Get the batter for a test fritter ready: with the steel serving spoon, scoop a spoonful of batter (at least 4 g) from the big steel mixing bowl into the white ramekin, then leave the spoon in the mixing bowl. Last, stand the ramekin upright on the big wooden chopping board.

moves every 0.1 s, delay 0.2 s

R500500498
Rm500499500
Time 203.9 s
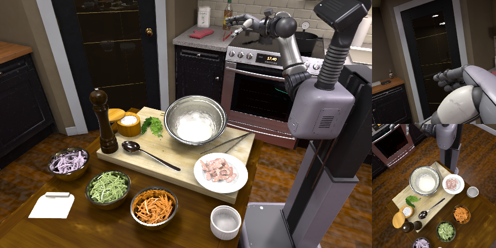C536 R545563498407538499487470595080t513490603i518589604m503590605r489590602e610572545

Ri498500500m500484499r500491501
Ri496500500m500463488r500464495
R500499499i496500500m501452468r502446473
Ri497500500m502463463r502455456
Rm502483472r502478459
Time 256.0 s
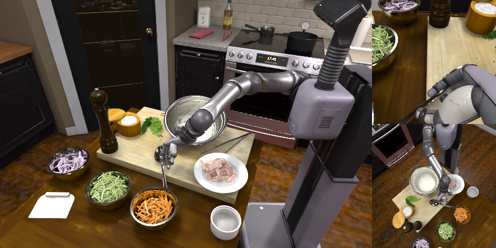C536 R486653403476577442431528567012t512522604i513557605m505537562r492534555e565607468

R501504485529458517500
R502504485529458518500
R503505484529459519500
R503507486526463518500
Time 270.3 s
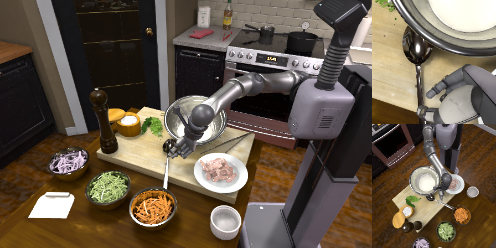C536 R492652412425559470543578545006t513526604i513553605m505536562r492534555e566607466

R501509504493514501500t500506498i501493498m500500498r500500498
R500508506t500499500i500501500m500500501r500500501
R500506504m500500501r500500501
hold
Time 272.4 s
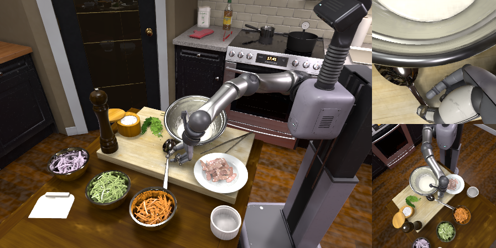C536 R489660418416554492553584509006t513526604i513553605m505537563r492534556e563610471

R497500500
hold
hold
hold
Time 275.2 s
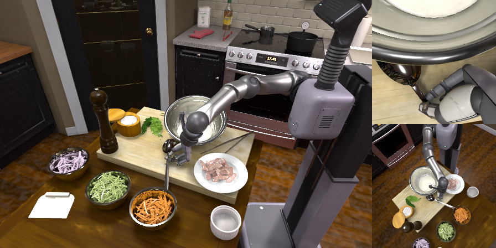C536 R488661418416554492553584509000t513531604i514547606m506536562r492534556e563611469

hold
Rt500504500i501494499
hold
Rt500504500
Rt500501499i500498499
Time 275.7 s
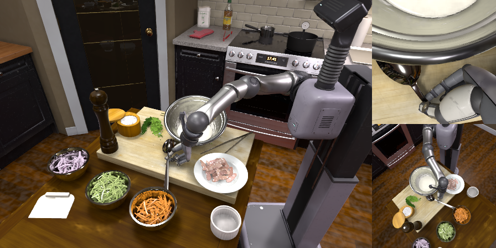C536 R488661418416554492553584509000t513533605i514545606m505536562r492534556e563611469

Rt501506498i501494498m500500499r500500499
Rt501510496i501490496m501500497r500500497
Rt501511496i502489496
Rt501511496m500500497
Rm500500497r500500498
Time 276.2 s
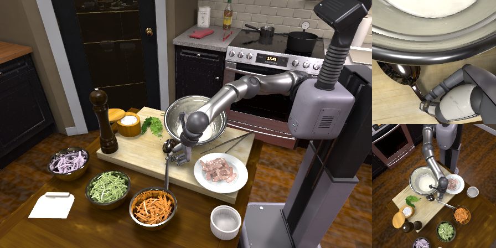C536 R488661418416554492553584509000t513534604i514544605m505536561r492534554e563611469

Rr500500498
Rm500500497r500500498
hold
R501498500m500500497r500500498
hold
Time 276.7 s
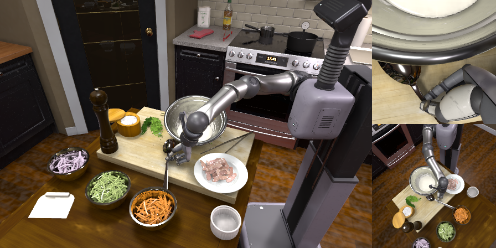C536 R488661418416553492553584509000t513534604i515544605m505536556r492534551e563611469

hold
R501497500i501489495m500501498r500501498
hold
hold
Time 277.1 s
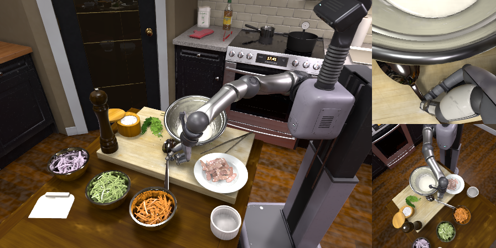C536 R488661418416554492553584509000t513534604i515544605m505536554r492534549e563611469

hold
Rr500501499
hold
hold
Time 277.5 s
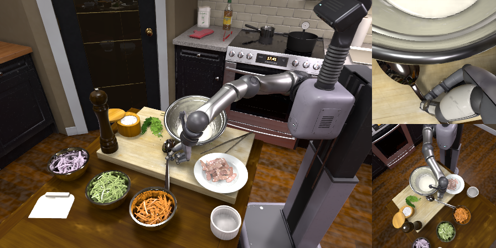C536 R488661418416554492553584509000t513534604i515544605m505537553r492535548e563611469

R501498500500499500500t502515494i502485493
R501498500500498500500t502516493i502483492
R501497499500496500500t503517493
R502496498500494500500i502483492
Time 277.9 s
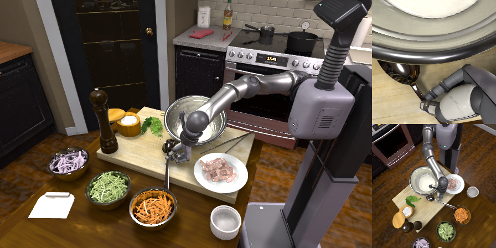C536 R488661418416554491553584509000t513535604i515544605m505537553r492536547e563611469

R502495496500491500500t502516493
R501494494500490500500i502482491
R500494493500489501500
R500494492500488501500
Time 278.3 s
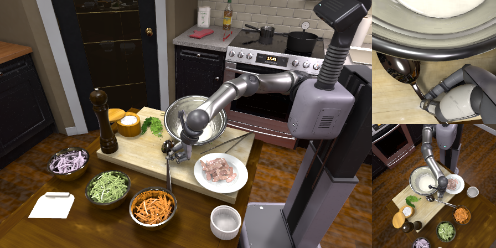C536 R488660417417554485552584513000t514535604i515544605m505537553r492536547e563610471

R500494492500488500500
R500493492500489500500
R501495493500491500500
R501496495500494500500
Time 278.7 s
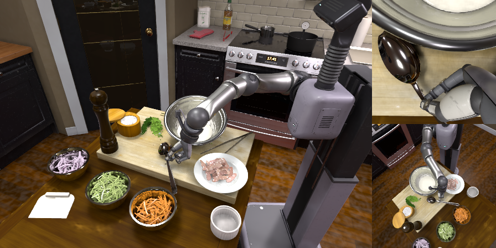C536 R488658414420553473549585520000t513535604i514544605m505537553r492536547e563610472

hold
hold
hold
Rt502518491i504479489
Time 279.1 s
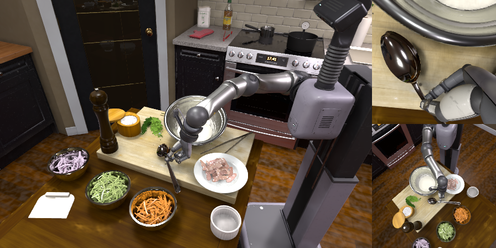C536 R488657412422553468548585523000t513535604i514544605m505537553r492536547e563610471

Rt503523488i506475486
Rt503524487i506474485e498505500
R501498499t503524488
R501497499
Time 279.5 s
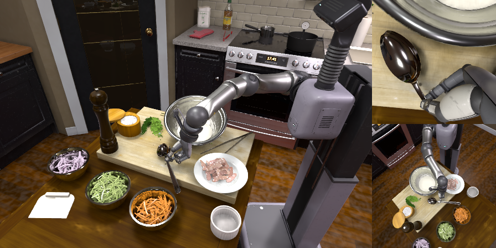C536 R488657412422553468548585523000t514536603i514544605m505537553r492536547e563610471

R501494499
R502489497
R503484496
R504480494
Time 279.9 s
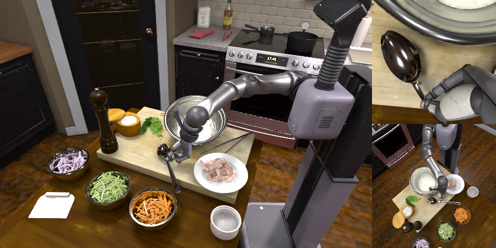C536 R488656412422553468548585523000t514536604i514544605m505537553r492536547e563611471

R504478494
R504475495
R504471496500501501500
R505467497499502501500
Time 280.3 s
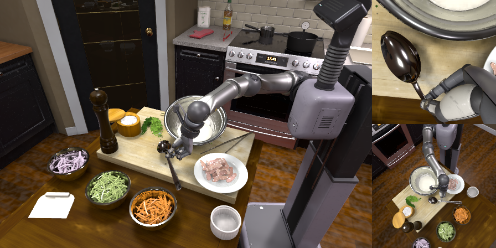C536 R489650410422553468548585523000t514536604i514544605m505537553r492536547e564609469

R505464499499504502500
R506462502498505502500
R507463506498506502500e501484509
R509467514498508502500
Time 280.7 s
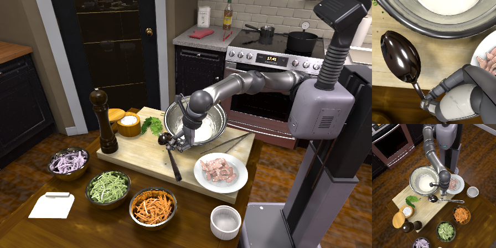C536 R490637410420552470547586521000t514536604i514544605m505537553r492536547e567603466

R511472521497509503500
R514478529496511504500
R517483536495513504500t502523488i506473484
R518488539495514504500
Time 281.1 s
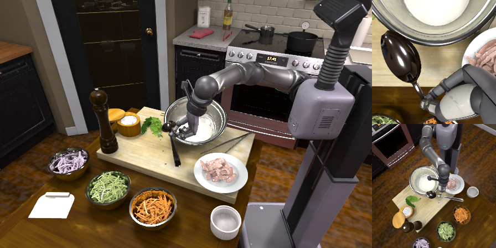C536 R493628415416549476547587514000t514536604i514544605m505537553r492536547e566598472

R519493540496514504500
R520500537496514504500
R520506535496513504500
R520510531496512503500
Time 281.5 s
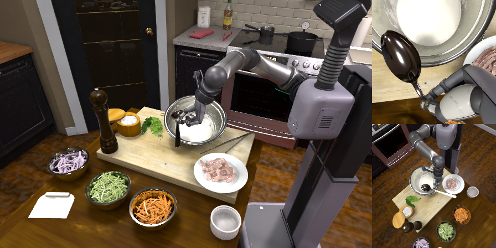C536 R498624428411543487543590502000t513536604i514544605m505537553r492536547e564591491

R518512527496511503500
R514510519497509502500
R510507513498506502500
R506504506
